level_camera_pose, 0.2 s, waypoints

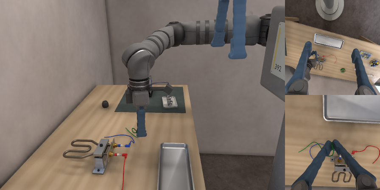R -23 398 644, -1 100 0, 10 0 -99, 3. L 188 96 504, 0 100 0, -3 0 -100, 124. Camera 1322, -2 38 93, 100 5 0
R494600411499600500510500401003 L547524376500600500497500400124

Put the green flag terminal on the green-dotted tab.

R491594410496600501474500403000
